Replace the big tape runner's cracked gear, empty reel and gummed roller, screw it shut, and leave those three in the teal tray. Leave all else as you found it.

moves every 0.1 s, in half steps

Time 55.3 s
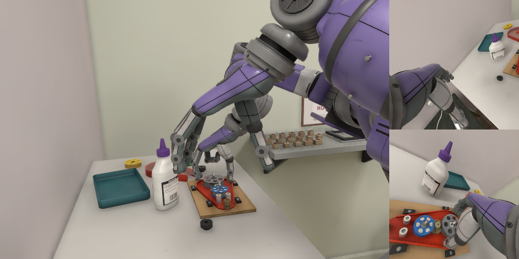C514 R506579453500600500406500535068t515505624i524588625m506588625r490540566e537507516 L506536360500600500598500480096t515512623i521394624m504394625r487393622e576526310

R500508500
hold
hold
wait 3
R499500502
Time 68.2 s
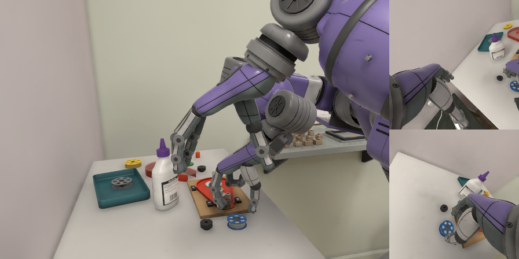C514 R515576407500600500411500545049t515515624i523579625m506579625r490540566e526516468 L506536360500600500598500480096t515512623i521394624m504394625r487393622e576525310

R491484542500494500500t500512500i500489500m500489500e505466545
R485476573500492500500t500505500i500495500m500495500e506462579
R481474593500492500500t501505499i500498500m500498499r500500499
R479478608500492500500t500501500i500498500m500497500r500500501
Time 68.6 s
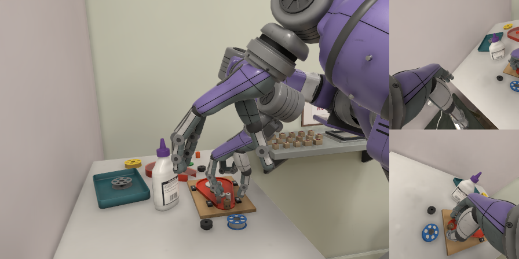C514 R512572420500600500409500540034t515523624i523572625m506571625r490540566e527510483 L506536360500600500598500480096t515512623i521394624m504394625r487393622e576526310

R477488611500492500500t500503500i500495500m500496500
R479510603501494498500t500500501i500498500m500499500r500500501
R482530587501494498500t501506499i500497499m500498499r500500499
R489542555t500502500i500499500m500499500r500500499
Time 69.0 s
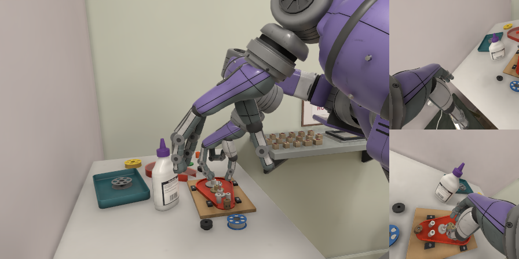C514 R508573441500600500407500536027t515526625i523568625m506568625r490540566e531512506 L506536361500600500598500480096t515512623i521394624m504394625r487393622e576526310

R496540522500496500500t500504499i500498500m500498500
R499530502t500507498i500496499m500496499r500500498
R498518499t500499500i501500500m500500501r500500501
R500510500i500501501m500501501r500500501
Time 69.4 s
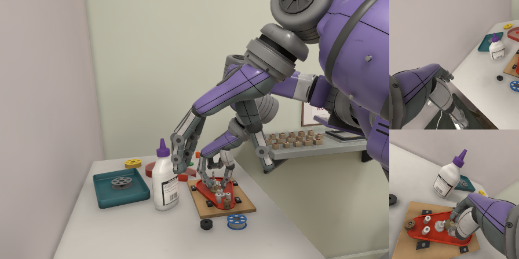C514 R507579444500600500406500534019t515531623i524565625m506565625r490540565e531515509 L506536360500600500598500480096t515512623i521394624m504394625r487393622e576526310

R500504500i500502501
hold
hold
Rt500504501i500494500m500494500
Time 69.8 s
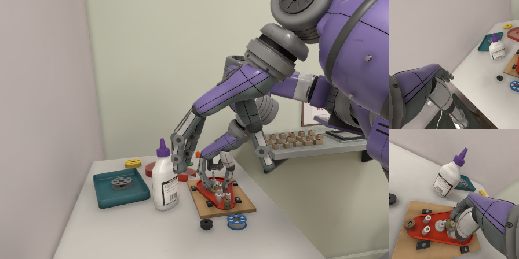C514 R507580444500600500406500534024t515527624i524566626m506566626r490540566e531516509 L506536360500600500598500480096t515512623i521394624m504394625r487393622e576526310

hold
Rt500505500i500494500m500494500
Rt500506500i500494500m500494500
Rt500506500i500494500m500494500
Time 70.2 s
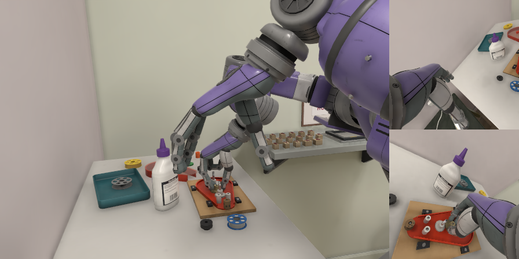C514 R507580444500600500406500534009t515534625i524558626m506558626r490540566e531516509 L506536360500600500598500480096t515512623i521394624m504394625r487393622e576526310

Rt500505500i500494500m500494500
Rt500501499i500493499m500499499
Rt500506498i499497499m500498498
Rt501511496i499497498m500496497r500500498
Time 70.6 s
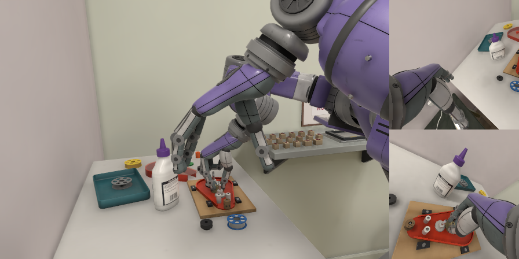C514 R507580444500600500406500534006t515534625i524554626m506556625r490540566e531516509 L506536360500600500598500480096t515512623i521394624m504394625r487393622e576526310

Rm500496498r500500497
R500490500t501510497r500500497
R500472500t501509498r500500497
R497452507r500500497
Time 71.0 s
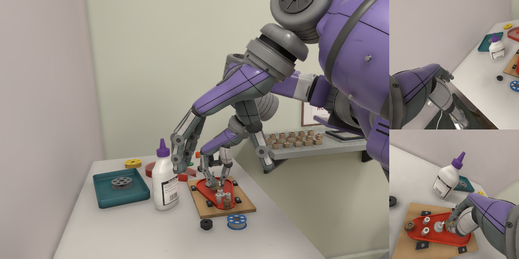C514 R507576444500600500406500534005t515536624i524555626m506556625r490540562e531515509 L506536360500600500598500480096t515512623i521394624m504394625r487393622e576526310

R490436522e524462523
R471432537500498500500t500509497i499495498r500500497
R448440548500496500500
R425456550500494500500r500501497
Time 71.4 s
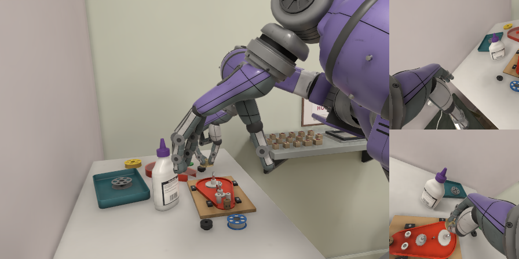C514 R500564451500600500405500532005t515536624i524555625m506556625r490540559e537509517 L506536360500600500598500480096t515512623i521394624m504394625r487393622e576526310

R407470544502494501500
R399484533502494501500t501510497m500495498
R395492524500494500500t501511496i498495498r500501499
R394502517499494502500t501512496
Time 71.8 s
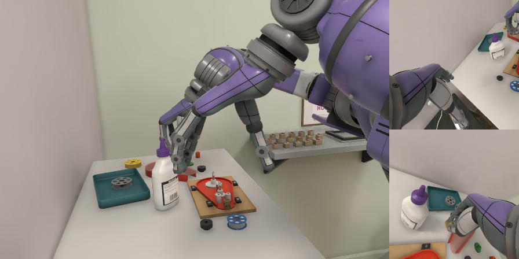C514 R479560458501600500404501528004t515536624i524555625m507556625r490542557e538511519 L506536360500600500598500480096t515512623i521394624m504394625r487393622e576526310

R390508511499494502500i498494498m499494498r500501499
R394516502501494503500r500501499e475514461
R396524494501494503500
R399536484499494502500
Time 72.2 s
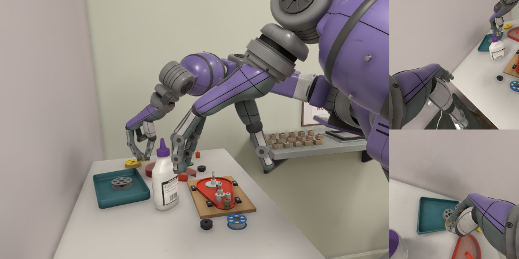C514 R457564459501600500403501524004t515536624i524555625m506555626r490543556e532515512 L506536360500600500598500480096t515512623i521394624m504394625r487393622e576526310

R406546474499494502500
R421558466499494502500
R448564461
R471564468501498503500
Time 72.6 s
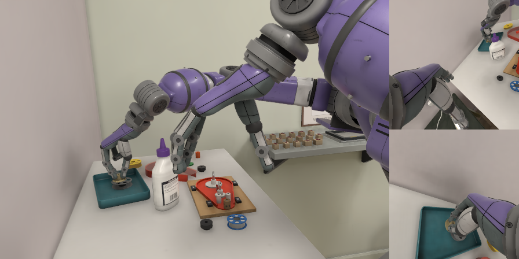C514 R443575452501600500402501521004t515536624i524555625m506555626r490543556e526523498 L506536360500600500598500480096t515512623i521394624m504394625r487393622e576526310

R487552480
R496538494
R501522498
R503514499
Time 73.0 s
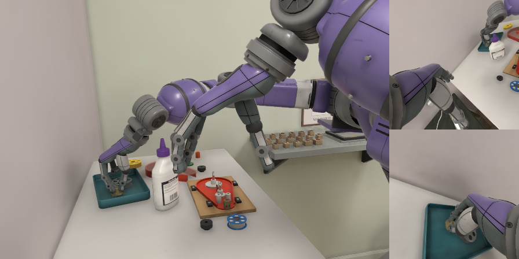C514 R442582451500600500402500521004t515536624i524555625m506555626r490543556e524527495 L506536360500600500598500480096t515512623i521394624m504394625r487393622e576526310

hold
hold
hold
R500502500t500506499i499497499m500497499
R500504500t500499500i500499500m500499500
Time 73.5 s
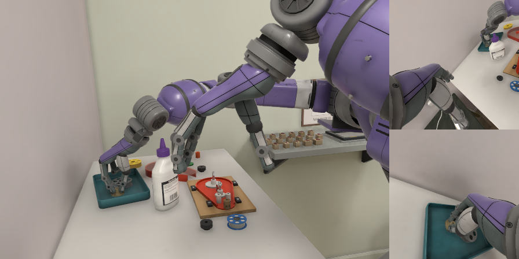C514 R442582451500600500402500521005t515536624i523555625m506555626r490543556e524527495 L506536360500600500598500480096t515512623i521394624m504394625r487393622e576526310

R500506500i500501500m500501500
R500508500t500499500i500502500m500502500
Rt500499500i500503500m500503500
R500504500t500498500i500504500m500504500
R500484500t500492499i500512500m500512500r500498504
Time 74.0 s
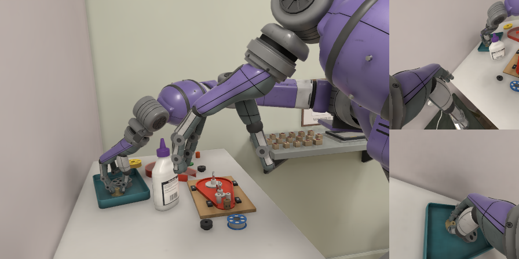C514 R442582451500600500402500521011t515533625i523558625m506559625r490543556e524528495 L506536360500600500598500480096t515512623i521394624m504394625r487393622e576526310

R505462504t500493500i500513500m500513500r500499505
R527454531500504500500i500508500m500507500r500499505
R553464561500508500500t500499500i500501500m501501500r500499506
R568478584498510499500i500498500m501498500r500499505
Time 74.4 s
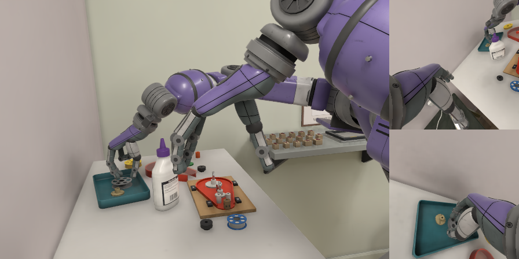C514 R449574459499600500403499524026t515527624i523568625m506568625r490541563e527523503 L506536360500600500598500480096t515512623i521394624m504394625r487393622e576526310

R573490587498510499500
R576496590501510498500m500499500r500500502
R577498589501510498500
R578500591501510498500e564492587
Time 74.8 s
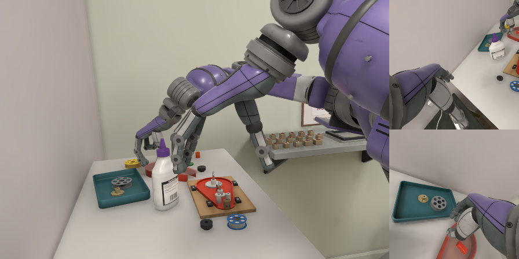C514 R464573477499600500405499531025t515527624i523567625m507567625r490541566e538521524 L506536360500600500598500480096t515512623i521394624m504394625r487393622e576526310

R578500591499512497500
R576500590499512497500
R575500588501510498500
R568500580501510498500
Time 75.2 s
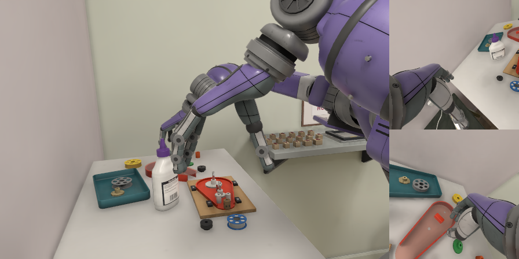C514 R480573495499600500407499538025t515527624i523567625m506567625r490541566e553521540 L506536360500600500598500480096t515512623i521394624m504394625r487393622e576526310

R562500570501512498500
R541500549501510498500
R525498530501510498500
R511498514
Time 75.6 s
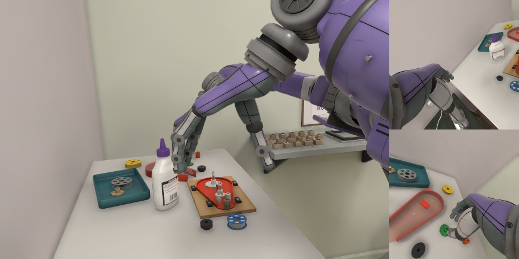C514 R488573504500600500410500544025t515527624i523567625m506567625r490541566e563524548 L506536360500600500598500480096t515512623i521394624m504394625r487393622e576526310

hold
R500500500500500500500
hold
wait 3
R497520501
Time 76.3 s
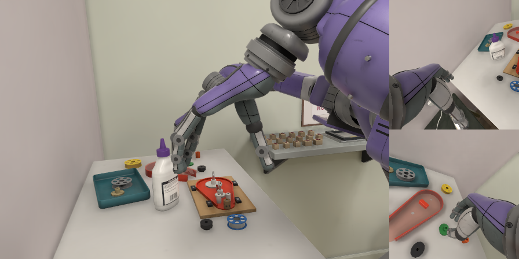C514 R488573504500600500411500545025t515527624i523567625m506567625r490541566e564524548 L506536360500600500598500480096t515512623i521394624m504394625r487393622e576526310

R496538500
R497544501
R500540500
R500528500e498502499
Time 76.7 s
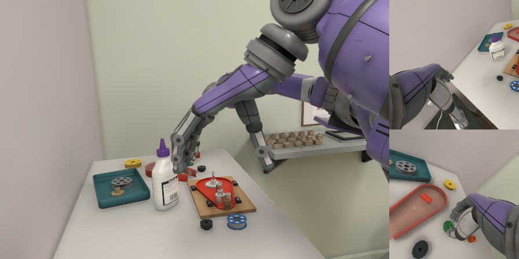C514 R487582505500600500411500545025t515527624i523567625m506567625r490541566e563527548 L506536360500600500598500480096t515512623i521394624m504394625r487393622e576526310

R500518500
R500506500
hold
R500500500
hold
Rt500502500i500498500m500497500
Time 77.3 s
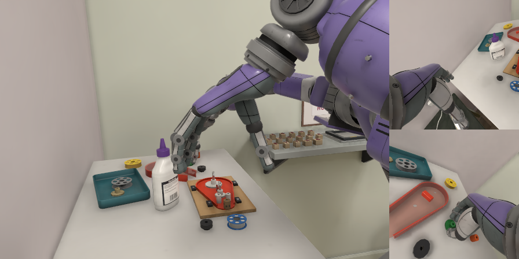C514 R487583505500600500411500545025t515527624i523567625m506567625r490541566e563526548 L506536360500600500598500480096t515512623i521394624m504394625r487393622e576526310

Rt500504500i500496500m500495500
Rm500495500
Rt500504500i500496500m500495500
Rt500503500i500496500m500495500
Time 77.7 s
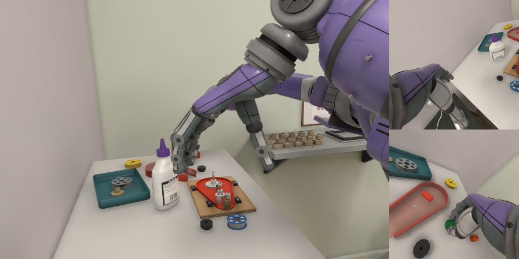C514 R487583505500600500411500545014t515532624i523562625m506560625r490541566e563526548 L506536360500600500598500480096t515512623i521394624m504394625r487393622e576526310

Rt500503500i500496500m500495500
Rt499504500i500496500m500495500
Ri500496500m500495500
Rt500499500i500496500m500499500
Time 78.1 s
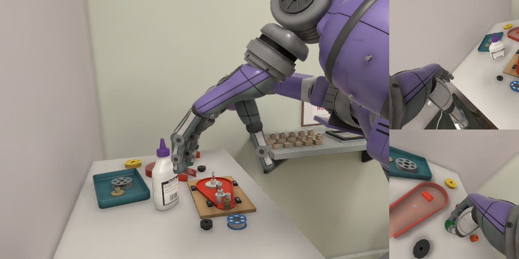C514 R487583505500600500411500545008t515534625i524557625m507556626r490541566e563526548 L506536360500600500598500480096t515512623i521394624m504394625r487393622e576526310

Ri500495500m500500499
Ri500495500
Rt500502500m500499500
Rt500507498i500499499m500497499r500500499
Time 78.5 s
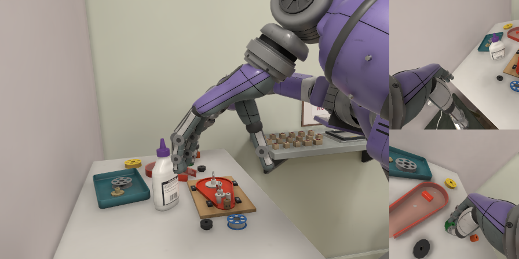C514 R487583505500600500411500545007t515532625i524553626m507556625r490541566e563526548 L506536360500600500598500480096t515512623i521394624m504394625r487393622e576526310

Rt501509498i499499499m499496499r500500497
R500498500
R502484496r500500497
R504466487t500507498i499496498m500496498r500500497
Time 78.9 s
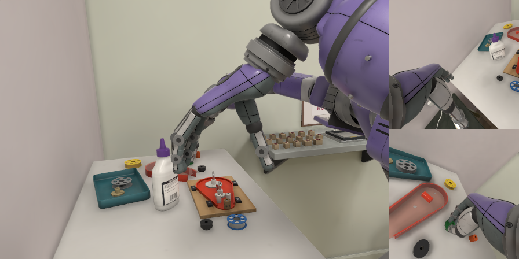C514 R487581504500600500411500545005t516535624i524555626m506555626r490541562e563526548 L506536360500600500598500480096t515512623i521394624m504394625r487393622e576526310

R513454460500498500500
R522452431500496500500r500500497
R529456409500494500500
R532464402r500501497e453464459
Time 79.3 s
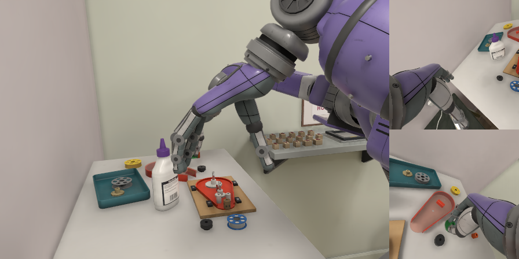C514 R492572489499600500409500542005t515534624i523554625m506555625r490541559e558522544 L506536360500600500598500480096t515512623i521394624m504394625r487393622e576525310

R533472400501496498500t500508498e447464450
R534476399501496498500r500501498e445466444
R532482398498496499500t500509497r500501498e446468438
R532488398498496499500t501510497i499496499m500495498
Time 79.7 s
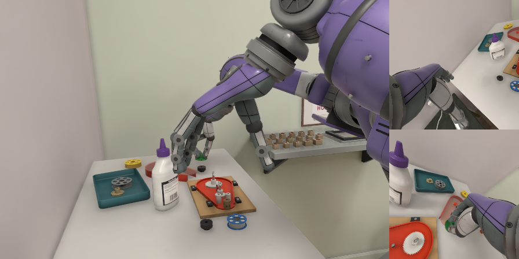C514 R499567469500600500408500540005t515535624i523554625m506555625r490542556e547514533 L506536360500600500598500480096t515512623i521394624m504394625r487393622e576526310

R533494396500494500500t501511496i499495498r500501499
R534500399500494500500t500510497
R530510410
R525518425498496499500
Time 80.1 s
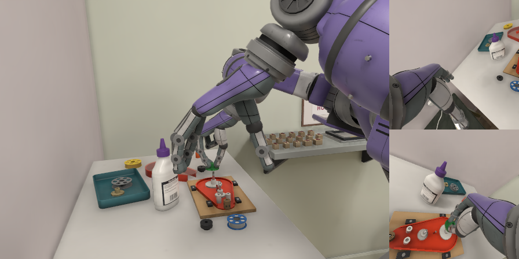C514 R506568449500600500407500537005t515535624i524554625m506555625r490543556e536511516 L506536360500600500598500480096t515512623i521394624m504394625r487393622e576526310

R515520452
R508518475500496500500e488502479
R504512491500496500500t500507498i499497499m500496498e497498492
hold
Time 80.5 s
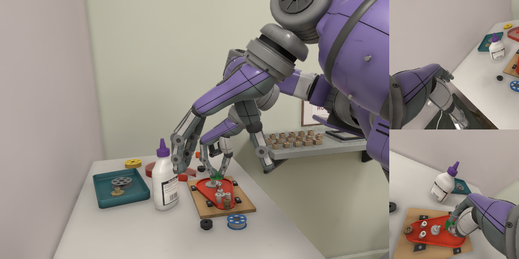C514 R507571444500600500406500534005t515535624i523554625m507555625r490543556e532511509 L506536360500600500598500480096t515512623i521394624m504394625r487393622e576526310

hold
hold
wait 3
R500510500
R501522498
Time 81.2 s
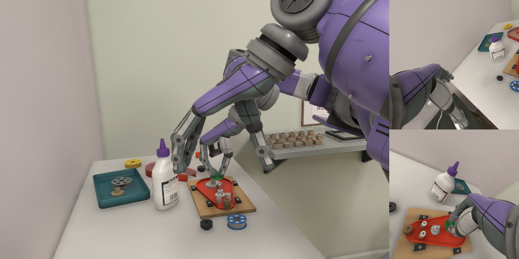C514 R507572444500600500406500534005t515535624i523554625m507555625r490543556e532511510 L506536360500600500598500480096t515512623i521394624m504394625r487393622e576526310

R501526498
R498520499
R500514500
R500510500
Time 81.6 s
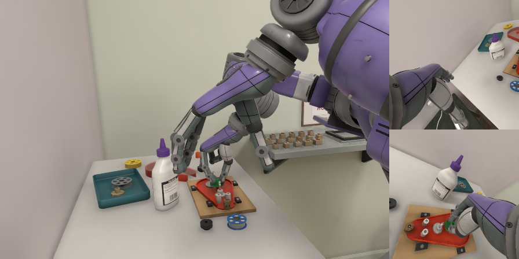C514 R507576444500600500406500534005t515535624i523554625m507555625r490543556e531514509 L506536360500600500598500480096t515512623i521394624m504394625r487393622e576526310

R500506500
hold
hold
hold
R500510500
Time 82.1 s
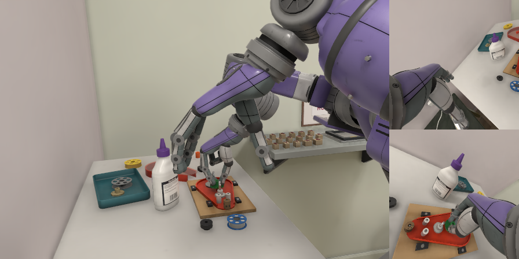C514 R507577444500600500406500534005t515535624i523554625m507555625r490543556e531514509 L506536360500600500598500480096t515512623i521394624m504394625r487393622e576526310

R500518500
R501520498
R500512500
R500508500
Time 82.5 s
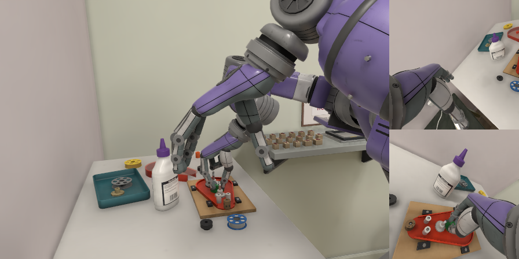C514 R507580443500600500406500534005t515535624i523554625m507555625r490543556e531516509 L506536360500600500598500480096t515512623i521394624m504394625r487393622e576526310

hold
hold
R500502500501498498500t500504499i500498499m500497499
Rt500499500i500499500m500499500
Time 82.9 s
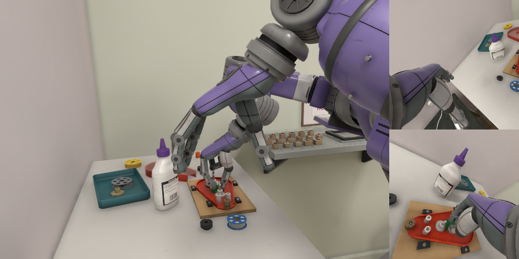C514 R507580443500600500406500534006t515534624i524555625m507555625r490543556e531516509 L506536360500600500598500480096t515512623i521394624m504394625r487393622e576526310

Ri500501500m500501500
R500502500500502500500t500498500i500502500m500502500
Rt500498500i500503500m500503500
R502498501t500497500i500503500m500503500
R500482500t500492500i501512500m500512500r500499504
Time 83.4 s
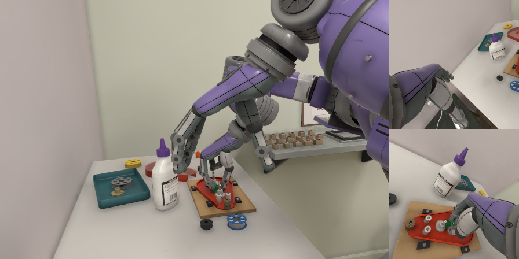C514 R507580443500600500406500534011t515531624i524557625m507558625r490543556e531516509 L506536360500600500598500480096t515512623i521394624m504394625r487393622e576526310

R500460496t500488500i500517500m500517500r500499505
R504436478500496500500t500484500i500518500m500518500r500499505
R508426455500494500500t500487500i499513500m500513500r500499505
R515442427500492500500t500493500i500507500r500499505
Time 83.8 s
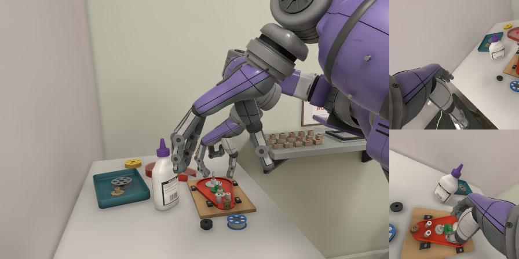C514 R508569439500600500405500532047t515515624i524577625m507578625r490541562e531510506 L506536361500600500598500480096t515512623i521394624m504394625r487393622e576526310

R520470405500492500500r500499504e485472413
R522500395500492500500
R521520392500492500500
R519536407500490500500
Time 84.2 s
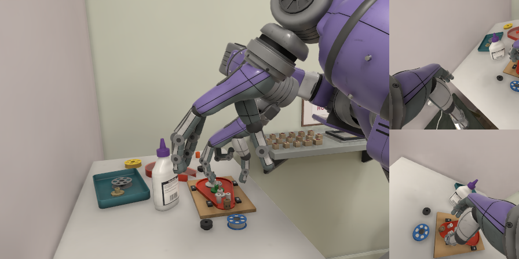C514 R512566422500600501404500528053t515513624i524580625m507581625r490540566e528507486 L506536360500600500598500480096t515512623i521394624m504394625r487393622e576526310

R516538426497490501500
R511532450497492501500
R508520470498492499500
R502508487
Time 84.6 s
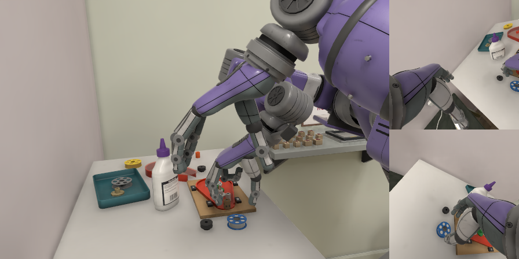C514 R515573408500600500402500522053t515513624i524580625m507581625r490540566e526511475 L506536360500600500598500480096t515512623i521394624m504394625r487393622e576526310

R501504498500498500500
R500502500
hold
hold
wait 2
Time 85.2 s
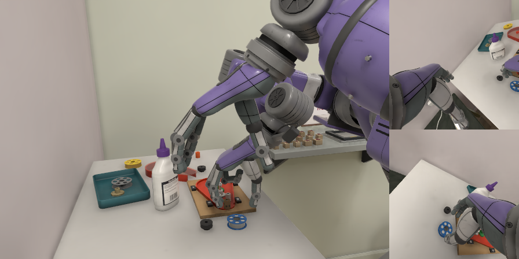C514 R515574407500600500402500520053t515513624i524580625m507581625r490540566e526511475 L506536360500600500598500480096t515512623i521394624m504394625r487393622e576526310

R500518500
R502536501
R502542501
R500538500
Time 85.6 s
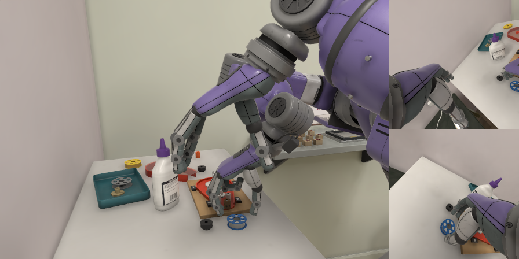C514 R515579407500600500402500520053t515513624i524580625m507581625r490540566e526514474 L506536360500600500598500480096t515512623i521394624m504394625r487393622e576526310

R500528500
R500518500
hold
hold
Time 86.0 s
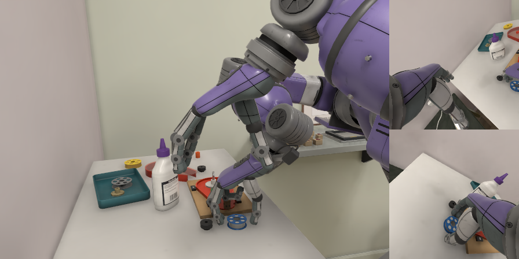C514 R515584407500600500402500520053t515513624i524580625m507581625r490540566e525517473 L506536360500600500598500480096t515512623i521394624m504394625r487393622e576526310

hold
Rt500506500i500495500m500495500
hold
Rt500505500i500495500m500495500
Rt500504500i500495500m500495500
